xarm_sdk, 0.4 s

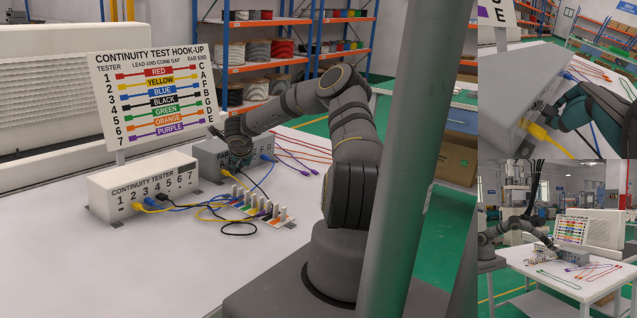R 577 -277 36, 44 0 -90, 0 -100 0, 6, tips 13 26 104, 14 53 106, 5 36 60. Base. Camera -200 564 525, 63 -68 -37, -73 -68 3
arm.set_servo_cartesian([577.1, -276.9, 35.8, -179.8, -25.8, 0.0])
arm.set_gripper_position(66)
arm.move_thumb(12.7, 25.5, 104.4)
arm.move_index(13.5, 52.5, 105.7)
arm.move_middle(4.9, 36.3, 60.1)
base.move(0.0, 0.0, 0.0)

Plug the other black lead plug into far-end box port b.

arm.set_servo_cartesian([581.6, -274.6, 35.6, -179.8, -25.8, -1.2])
arm.set_gripper_position(0)
arm.move_thumb(15.7, 53.2, 92.3)
arm.move_index(17.7, 25.0, 92.6)
arm.move_middle(5.7, 36.3, 56.5)
base.move(0.1, 0.0, 0.0)
